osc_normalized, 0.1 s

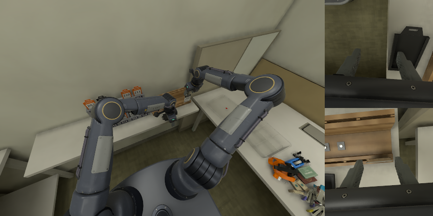R 522 -450 118, 30 1 -95, 2 -100 0, 57. L 399 -249 25, -1 -14 -99, 100 -10 0, 65. Base. Camera 43 -32 684, 58 -24 -78, -39 -92 0

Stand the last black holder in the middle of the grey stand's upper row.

[0.000, 0.000, 0.000, 0.000, 0.000, 0.000, -0.04, 0.088, -0.003, 0.017, -0.072, 0.005, -0.001, -0.18, 0.000, 0.000, 0.000]
